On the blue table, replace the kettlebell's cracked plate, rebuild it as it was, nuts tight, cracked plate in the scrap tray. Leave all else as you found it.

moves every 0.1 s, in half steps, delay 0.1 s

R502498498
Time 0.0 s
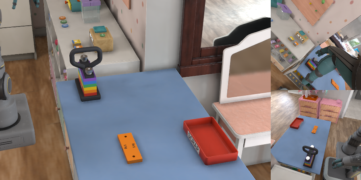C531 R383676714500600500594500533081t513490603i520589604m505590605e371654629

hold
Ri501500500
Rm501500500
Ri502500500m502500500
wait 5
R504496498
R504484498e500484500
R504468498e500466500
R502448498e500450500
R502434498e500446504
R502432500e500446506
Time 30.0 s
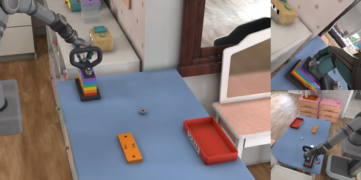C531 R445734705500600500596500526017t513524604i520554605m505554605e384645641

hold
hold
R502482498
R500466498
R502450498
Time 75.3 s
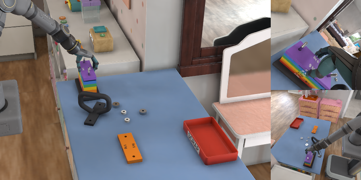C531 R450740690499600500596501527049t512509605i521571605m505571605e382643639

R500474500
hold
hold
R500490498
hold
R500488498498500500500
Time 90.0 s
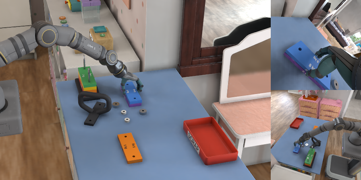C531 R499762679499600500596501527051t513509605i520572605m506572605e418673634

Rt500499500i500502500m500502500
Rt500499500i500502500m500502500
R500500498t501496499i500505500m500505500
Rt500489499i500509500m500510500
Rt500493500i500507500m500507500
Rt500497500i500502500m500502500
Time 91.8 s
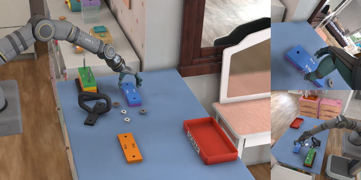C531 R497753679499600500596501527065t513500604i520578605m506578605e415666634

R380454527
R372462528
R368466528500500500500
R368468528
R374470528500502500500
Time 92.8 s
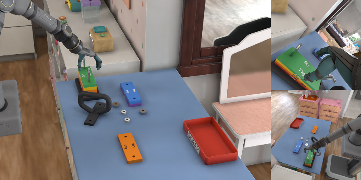C531 R451739690500600500596500527067t513499604i520579605m506579605e380644641

R496506500
R500502498
hold
hold
R502512498t500502500
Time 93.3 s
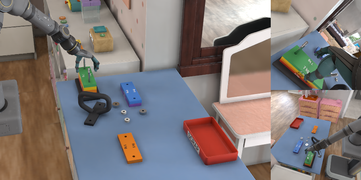C531 R450741690500600500596500526067t513499604i520579605m506579605e378644642

R502526498i500498500m500498500
R502540498t500501500
R500544500
R500534500
hold
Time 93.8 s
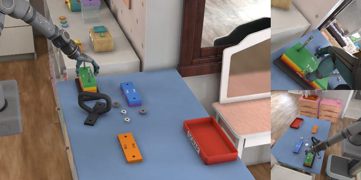C531 R450747690500600500596500526064t513501604i520578605m506578605e379647644

R502508498
hold
hold
Rt500504500i500497500m500497500
Rt500507500i500495500m500495500
Ri500495500m500495500
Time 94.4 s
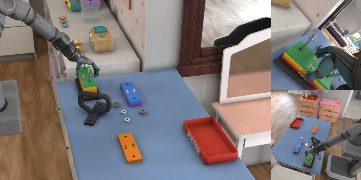C531 R450749690500600500596500526063t513501604i520577605m506577605e379649646

Rt500506500i500495500m500495500
Rt500501500i500495500m500495500
Rt500509500i499496500
Rt502529495i499487499m500488497
Rt504547485i498478497m499480494
Rt505550480i498475495m499476492
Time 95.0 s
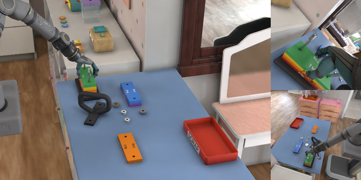C531 R450749690500600500596500527051t513508604i520571605m506571605e379649646

R502498498t505550479i498473494m499474492
Ri498472494
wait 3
R500490498
R500482498
R500474498
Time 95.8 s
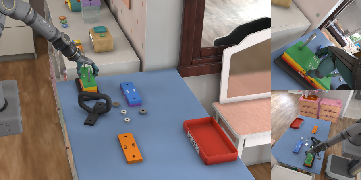C531 R450749690499600500596501526049t513510605i521571605m506571605e379649646

R502466498
R500470498
R502474500
R500482500
hold
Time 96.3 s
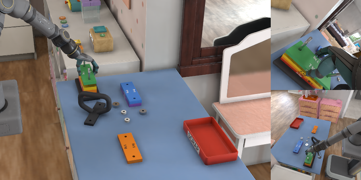C531 R450745690500600500596501526049t513509605i521571605m506571605e378647644

hold
hold
R500484498e506492494
R500476498e505488488
R502466498e505482484
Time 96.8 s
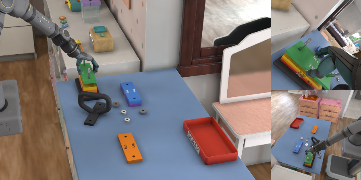C531 R450744690500600500596500526049t513509605i521571605m506571605e378646643

R500460498e502482480
R502456498e500480478
R500454498e500480478
R500454498e500480478
R500456498e500480478
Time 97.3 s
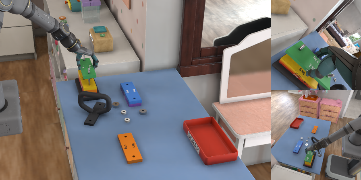C531 R450737690500600500596500526049t513509605i521571605m506571605e379642640

R500456498e500482480
R500460498e501484482
R500468498e501488486
Re501494492
hold
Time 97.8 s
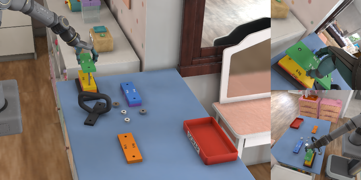C531 R450731690500600500596500527049t513509605i521571605m506571605e379639636

hold
hold
R500482498502500500500
R500472498
R500462498
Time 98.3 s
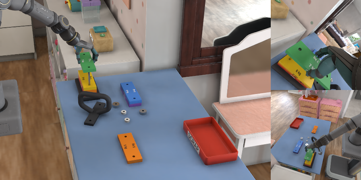C531 R450730690500600500596500526049t513509605i521571605m506571605e379639635

R502458496
R514452495
R527454490
R555478486
R579512480
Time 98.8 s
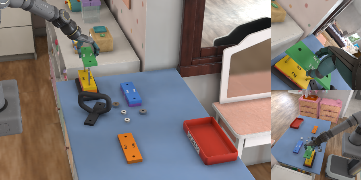C531 R452722690500600500596500526049t513509605i521571605m506571605e379636632

R602542474
R614558471
R618564469
R620566469
R620566469
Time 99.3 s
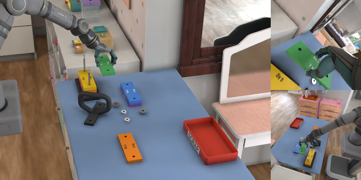C531 R473732685499600500596501526049t513509605i521571605m506571605e392643635

R618566471502498500500
R612572471
R600576474
R573574480
R543566489
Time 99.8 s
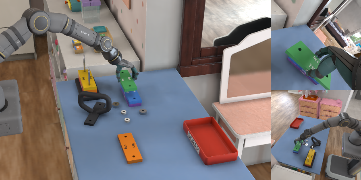C531 R496749679499600500596501527049t513509605i521571605m506571605e412660634

R518548495t506549478i497472494
R504534498t505540487i497479497m499480495
R500516498t501514498i499493499m500493499
Rt499499500i501500500m500501500
Rt499499500i501501500
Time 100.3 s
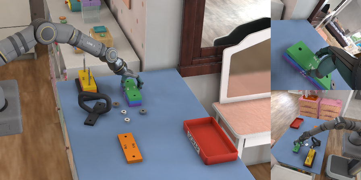C531 R500758679499600501596501527051t514508605i520572605m506572605e417671634

Rt499499500i501502500m500502500
R498500498t500499500i500502500m500502500
Rt500496499i500505500m500505500
Rt500490499i500510500m500510500
Rt500493500i499507500m500507500
Rt500497500i499502500m500503500
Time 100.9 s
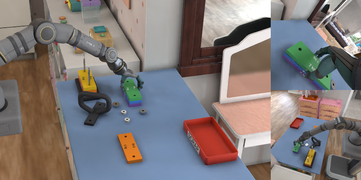C531 R499758679499600501596500527064t513502604i521579605m506578606e417671634

Rt500501501i499497500m500498500
Rt500502500i500496500m500496500
Rt500502500
hold
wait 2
R500482498
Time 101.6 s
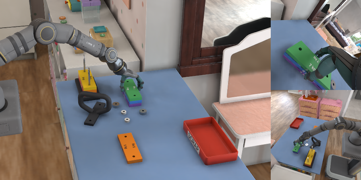C531 R499758679499600501596501527065t513501604i520578605m506578605e417671634

R494466500t500498500i500502500m500502500
R472456504
R445456512
R415462518
R392466524
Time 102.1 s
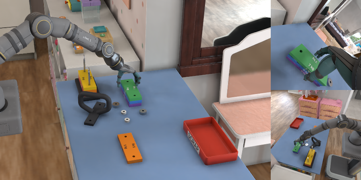C531 R494752680500600501596500527068t513499604i520580605m506580606e414665635

R378468527
R374468528
R372468528498502500500
R374470528
R378472527
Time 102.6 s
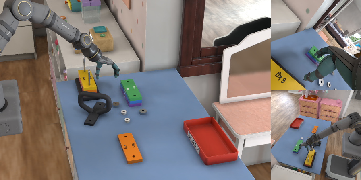C531 R470745686500600501596500527068t513499604i520580605m506580605e396651641

R390476524
R413492519
R443510510500500500500
R470516504
R488514501
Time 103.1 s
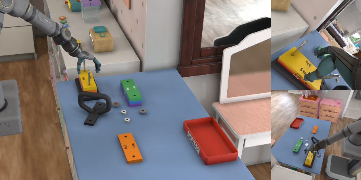C531 R451743690500600500596500527068t513499604i520580605m506580605e378646644

hold
hold
hold
hold
R500512498t500504501i500499500m500499500
R500526498t500513501i499495501m500495500
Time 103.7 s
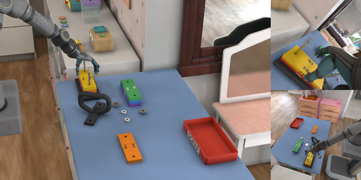C531 R450745690500600500596500527068t513499604i520580605m506580605e377647645

R500540498t500504500i500499500m500499500
R502544498t500512500i500494501m500494500
R502534498t500494499i500501499m500501499
R502520498m500501500
Rt500492499
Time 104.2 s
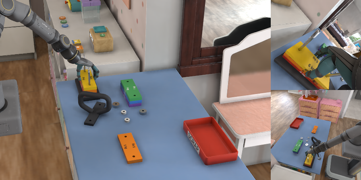C531 R450752690500600500596500527057t513506605i520576606m506576605e377651648

Rt500496500i500501500
hold
Rt500506500i500494500m500495500
Rt500505500i500495500
Rt500505500i500495500m500495500
Rt500505500i501500500m500495500
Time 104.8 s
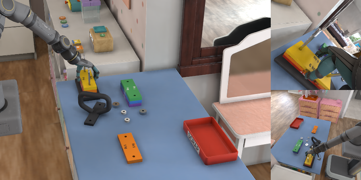C531 R450752690500600500596500527058t513504604i520574605m506575605e377652649

Rt500505500i500501500m500500499
Rm500501500
Rt500509500i499494500m500495499
Rt502528495i499484499m499484497
Rt504544485i498475496m499475493
Rt505548481i498473495m499474492
Rt505548479i498472494m499472491
Rt505548479
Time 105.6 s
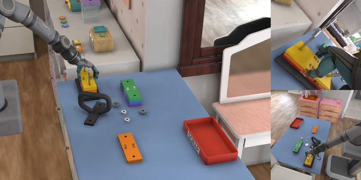C531 R450753690500600500596500527049t513510605i520572605m505572605e377652649

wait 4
R500492498
R500482498
R500474498
R500466498
hold
R500474500
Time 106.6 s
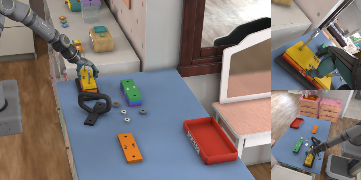C531 R450750690500600500596500527049t513510605i520572605m505572605e377650647

hold
hold
hold
hold
R500484498
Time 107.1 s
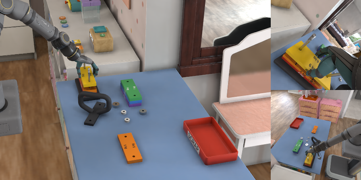C531 R449748690500600500596500527049t513510605i520572605m505572605e377649646

R500474500500498500500
R500464498
R502458498
R502456498
R502454498
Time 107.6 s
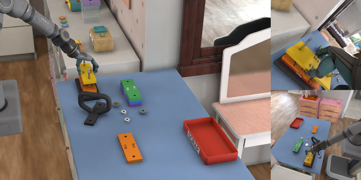C531 R450744690500600500596500528049t513510605i520572605m505572605e377647644

R500454498
R500452498
R500452498
R500454498
R500454498
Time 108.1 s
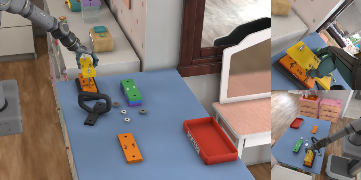C531 R450736690500600500596500528049t513510605i520572605m505572605e376642640

R500458498
R500466498e505486484
Re507492489
hold
hold
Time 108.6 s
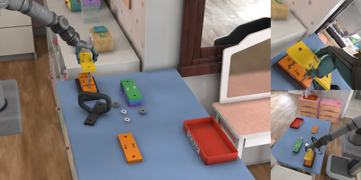C531 R450730690500600500596500528049t513510605i520572605m505572605e376639637

hold
R500484498
R500474498
R502464498
R504458498
R514454495
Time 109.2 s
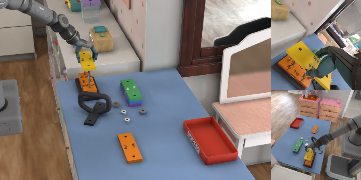C531 R450728690500600500596500528049t513510605i520572605m505572605e376638636

R527454492
R553478486
R577510480
R598540475t504548479m500473492
R610554472
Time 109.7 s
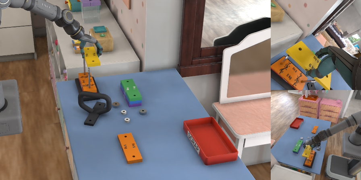C531 R456723689500600500596500528049t513510605i520572605m505572605e380638634

R614560469
R616562471502500500500
R616564471
R616564471
R612562471
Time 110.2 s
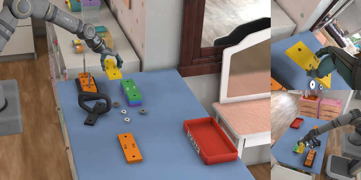C531 R479736684499600500596501528049t512510605i520572605m507572605e398649637

R604560472
R579556478
R551550484
R524536494
R508528497t505539488i498479497m498478495
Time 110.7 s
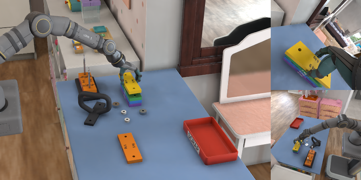C531 R498750679499600500596501528049t511510605i520572605m507572605e414665635

R500514500t501514498i499493500m499492499
R498504498500500500500t500499500i500501500m500501500
R498500498t500499500i500501500
Rt500499500i500502500m501502500
Rt500499500i500502500m501502500
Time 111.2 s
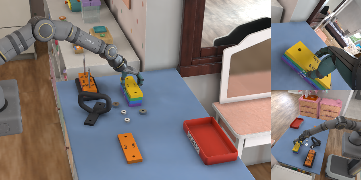C531 R500754679500600500596500528054t511507605i520573605m506574605e416668635

Rt500496499i500505500m500505500
Rt501489499i500509500m499510500
Rt501492500i500507500m499507500
Rt501497500i500502500m499502500
Ri500497500m499498500
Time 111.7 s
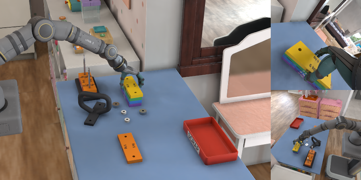C531 R500754679499600500596501528071t512499604i520582605m506582606e416669635

Rt501502500i500496500m499496500
Ri500497500m500496500
Rm500497500
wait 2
R498476498
R492456501
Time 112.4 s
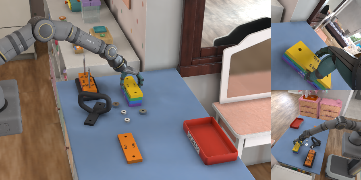C531 R499754679499600500596501528065t513500604i520578605m506578606e416669635

R470444506
R443450512t500499501i500502500m500502500
R407470521
R380488525t500499500
R364502530
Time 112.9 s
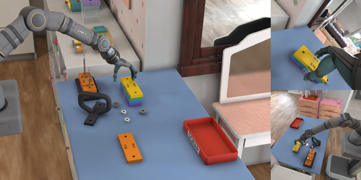C531 R489746681500600500596500528068t513499605i520580605m506579606e409659636

R358508531500502500500
R358510531
R360508529
R376508525
R399506522500502500500
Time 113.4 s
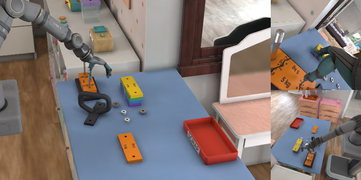C531 R461748688500600501596500527068t513499604i520580605m506580606e388651645

R435504515
R466502507
R488500501
hold
hold
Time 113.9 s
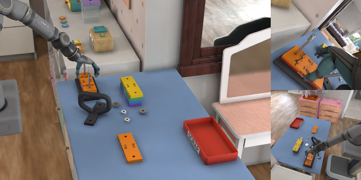C531 R450748690500600501597500526068t513499604i520580605m506580606e376650647

hold
R500512498t500504501i500499500m500499500
R500526498498498500500t500514501i499494501m500494500
R500540498t500504500i500499500m500499499
R502544498t501513499i499494500m500494499
R502534498t500494499i500501499m500501500
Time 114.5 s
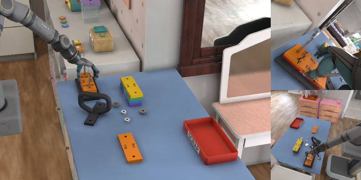C531 R449753690500600499596500527057t513507605i520577606m506577605e376652649

R502520498
Rt500491500
Rt500496500
Rm500501500
Rt500505500i500494500m500495500
hold
